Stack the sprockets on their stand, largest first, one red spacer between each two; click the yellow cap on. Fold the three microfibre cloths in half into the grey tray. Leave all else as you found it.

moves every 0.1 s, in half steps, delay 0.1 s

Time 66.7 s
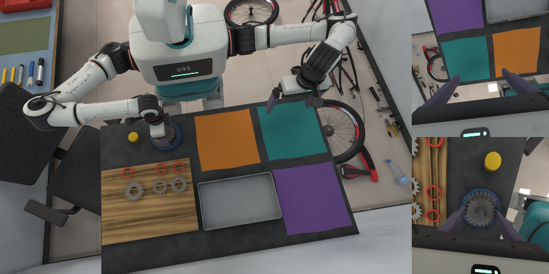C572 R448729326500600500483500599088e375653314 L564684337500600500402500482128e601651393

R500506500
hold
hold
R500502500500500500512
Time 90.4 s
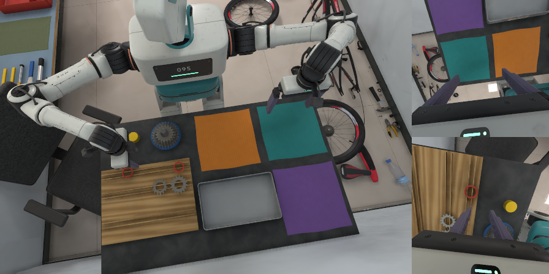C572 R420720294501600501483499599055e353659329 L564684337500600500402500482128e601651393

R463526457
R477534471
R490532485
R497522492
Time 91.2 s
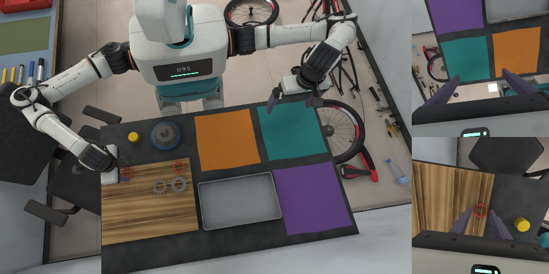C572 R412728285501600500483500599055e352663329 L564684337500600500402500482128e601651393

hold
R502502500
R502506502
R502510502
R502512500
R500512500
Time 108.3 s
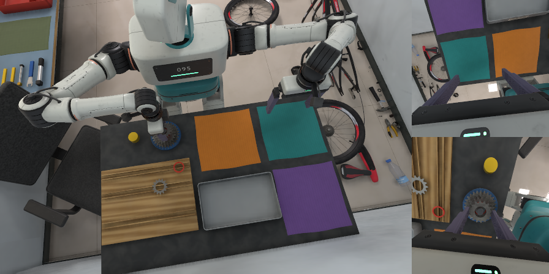C572 R448721326500600501483499599066e374649316 L564684337500600500402500482128e601651393

R500512500
R500510500e502496502
R500510500e500500500
R500510500e500504498
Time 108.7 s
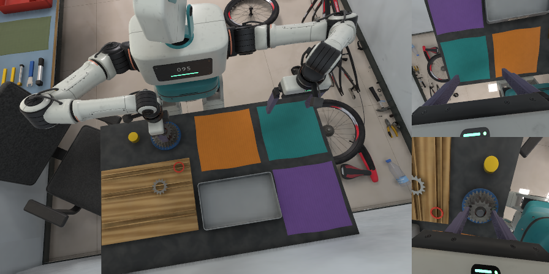C572 R448723326500600501483499599066e374649316 L564684337500600500402500482128e601651393

R500512500
R500512500
R500510500
R500510500
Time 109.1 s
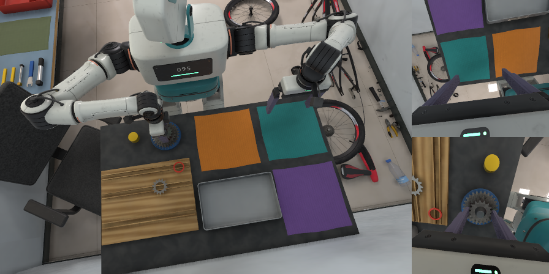C572 R448725326500600501483499599066e374650315 L564684337500600500402500482128e601651393

R500508500
R500506500
hold
hold
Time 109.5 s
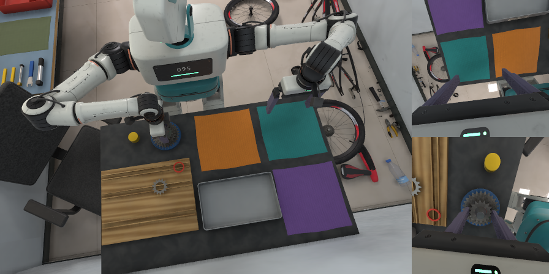C572 R448727326500600500483500599066e375651315 L564684337500600500402500482128e601651393

R500500500500500500514
hold
hold
hold
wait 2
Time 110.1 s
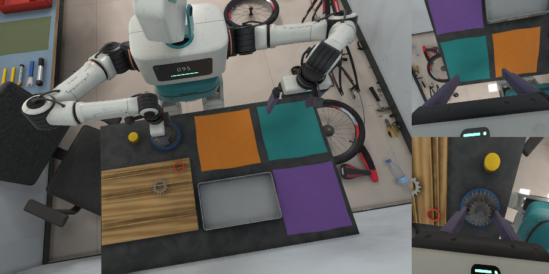C572 R448727326500600500483500599080e375651315 L564684337500600500402500482128e601651393

hold
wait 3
R500490500
R500478500
R500462498
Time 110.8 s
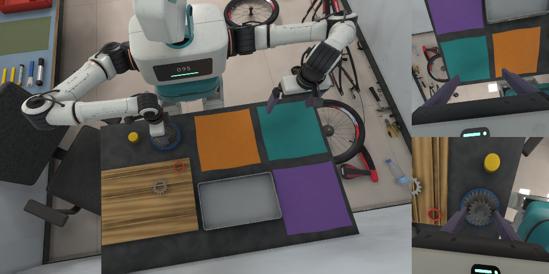C572 R448725326500600500483500599080e374650315 L564684337500600500402500482128e601651393

R503452493
R514456471
R526470447500500500475
R534488432e530496487
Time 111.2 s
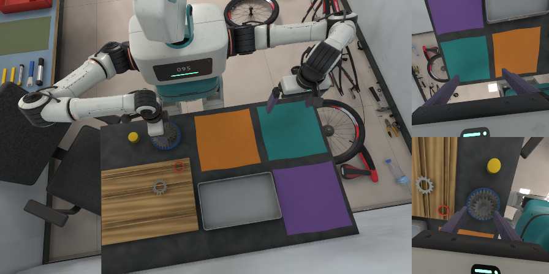C572 R451716320500600500483500599080e376647316 L564684337500600500402500482128e601651393

R535502428e534500484
R535510426
R535516428
R535522428
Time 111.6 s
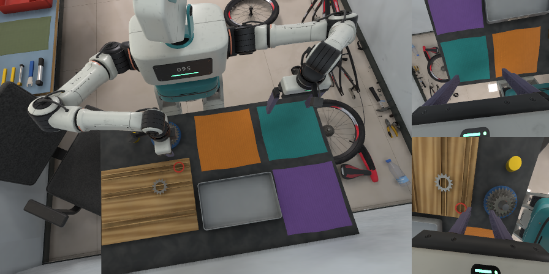C572 R458718304500600501483499599055e384649311 L564684337500600500402500482128e601651393

R534528432
R526536445
R518540463
R511536480498498498500
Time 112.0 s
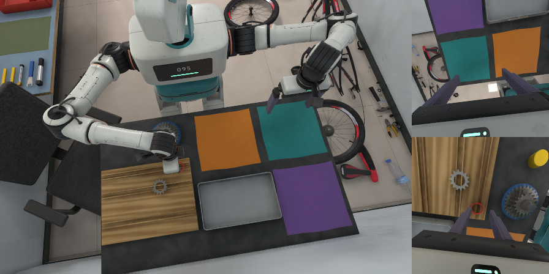C572 R464725292500600501483499599055e391654308 L564684337500600500402500482128e601651393

R505526491
R500514498
hold
hold
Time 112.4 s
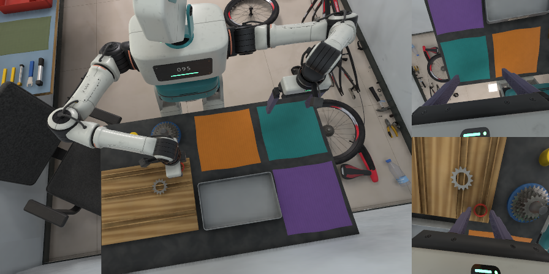C572 R464728291500600500482500598055e391656307 L564684337500600500402500482128e601651393

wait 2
R500502500
R502508500
R500512500
R500512500
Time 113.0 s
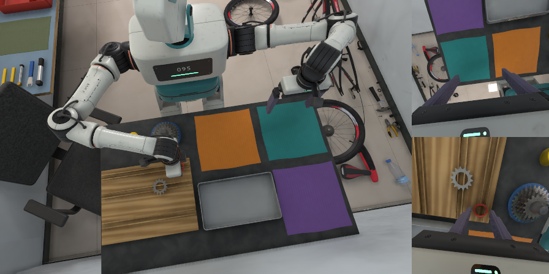C572 R465729291500600500482500598055e391656307 L564684337500600500402500482128e601651393

R500512502
R500512502
R500510500
hold
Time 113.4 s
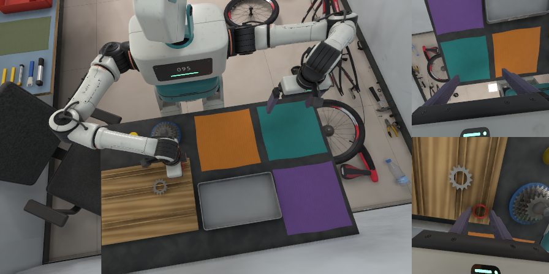C572 R465732291500600500482500598055e392657307 L564684337500600500402500482128e601651393

hold
hold
R500500500500500500478
hold
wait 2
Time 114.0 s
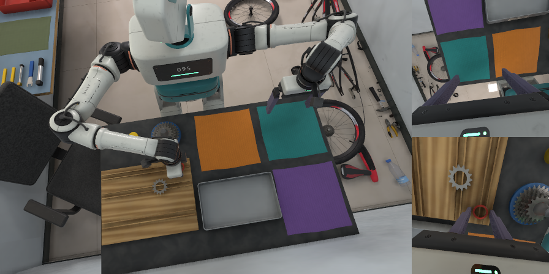C572 R465732291500600500482500598044e392658307 L564684337500600500402500482128e601651393

hold
hold
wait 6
R500488500
R500472502
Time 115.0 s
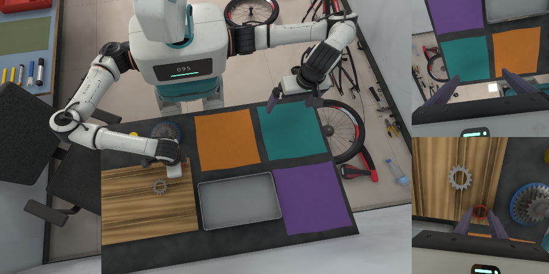C572 R465732291500600500482500598044e392657307 L564684337500600500402500482128e601651393

R496454511e495470509
R489442522
R480442540
R471448559
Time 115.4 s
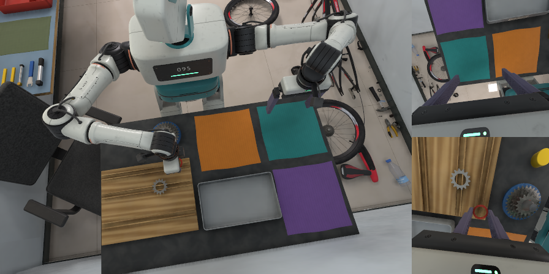C572 R462720296501600500482500598044e388651310 L564684337500600500402500482128e601651393

R465460570
R461474575500502502500
R460488579
R460496579502500502500e463488522
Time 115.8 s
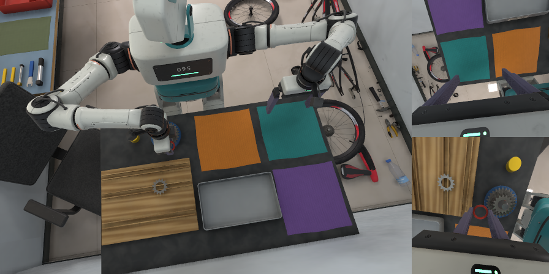C572 R455714312500600499483501599044e379647314 L564684337500600500402500482128e601651393

R463504575
R470510564
R482518539
R493522517
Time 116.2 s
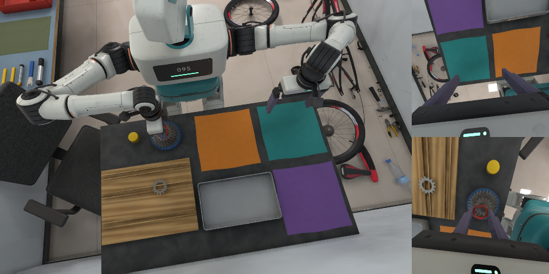C572 R449715325500600499483501598044e375646317 L564684337500600500402500482128e601651393

R497516507
hold
R500500500
hold
hold
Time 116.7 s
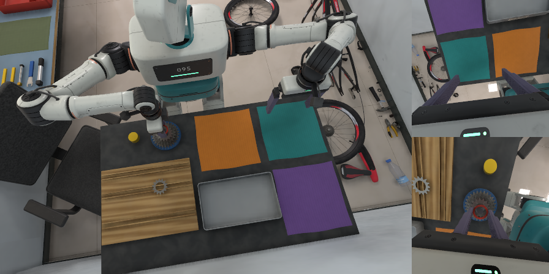C572 R448718326500600500483500599044e374647317 L564684337500600500402500482128e601651393

hold
R500502500
R500504498
R500508498
R500510500
